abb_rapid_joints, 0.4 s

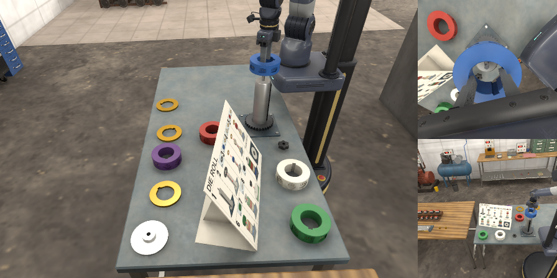R joints -51 9 107 0 63 82, 258 249 334, 0 0 -100, -51 -86 0, 45. Torso joints 575. Base. Camera 495 1277 815, 0 -76 -65, -100 3 -4
MoveAbsJ [-51.3,9.4,107.2,0.2,63.4,81.9], vmax, fine, tool0;
g_MoveTo 44.9;
Set_torso [575.3];
Set_base [0.0,0.0,0.0];

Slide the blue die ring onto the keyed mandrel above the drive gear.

MoveAbsJ [-51.2,12.0,109.1,0.2,58.9,81.7], vmax, fine, tool0;
g_MoveTo 65.6;
Set_base [0.1,0.0,0.0];
